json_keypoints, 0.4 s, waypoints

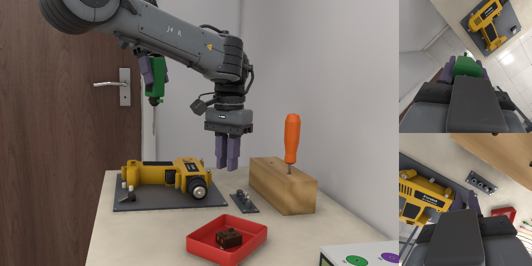R 334 -103 72, 0 0 -100, 67 -75 0, 18. L 197 172 240, 20 -26 -95, -76 -65 1, 46. Base. Camera 126 -878 297, 18 96 -19, 98 -18 2
{"right": {"points": [333.1, -102.6, 192.2, 321.0, -88.9, 72.1, 346.1, -117.1, 72.3]}, "left": {"points": [172.4, 202.8, 353.3, 171.4, 150.7, 240.3, 221.8, 193.4, 239.5]}, "base": [0.0, 0.0, 0.000]}

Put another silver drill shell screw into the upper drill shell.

{"right": {"points": [351.1, -131.1, 191.3, 333.3, -125.7, 71.3, 369.3, -136.8, 71.4]}, "left": {"points": [172.0, 203.4, 354.0, 174.7, 154.2, 240.9, 218.1, 190.8, 240.3]}, "base": [0.2, 0.0, 0.000]}
